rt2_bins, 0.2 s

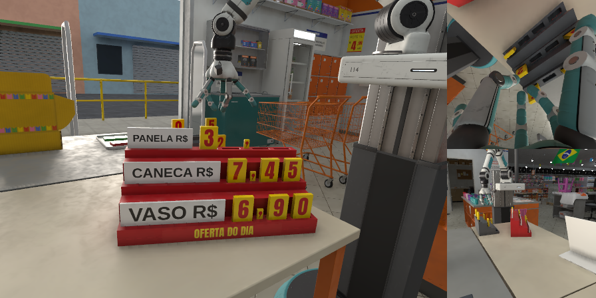R 461 -322 236, 0 1 -100, -1 -100 -1, 21, tips 0 -19 147, 111 -36 131, 11 15 147, -11 15 146, -112 -36 129. Base. Camera 924 474 338, -50 -82 -26, -86 51 6

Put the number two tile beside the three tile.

0 118 115 116 128 128 133 221 128 128 128 128 128 128 128 128 128 128 128 128 128 128 129 128 128 128
